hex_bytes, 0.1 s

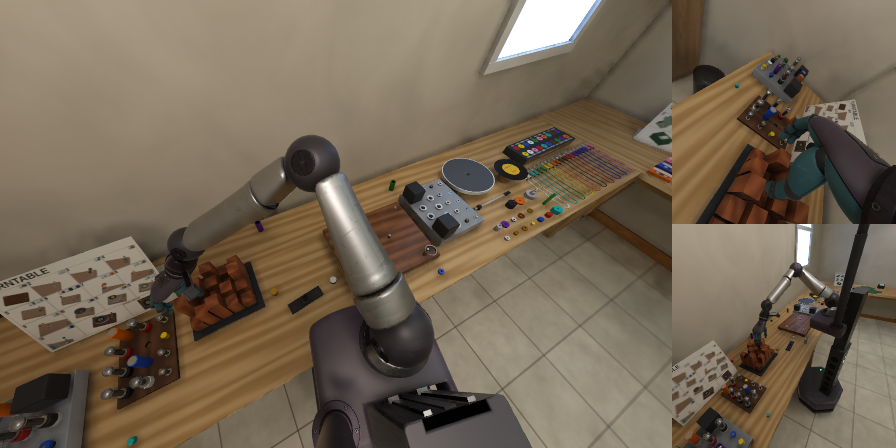R -432 649 192, -1 100 1, -87 -1 -49, 68, tips 15 5 124, 24 88 126, 6 88 125, -10 40 66, -21 39 60. Base. Camera 925, 0 82 58, 100 0 0

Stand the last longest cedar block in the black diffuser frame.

8008008008008008004B4800800800800800800800800800800800800800800800800800800
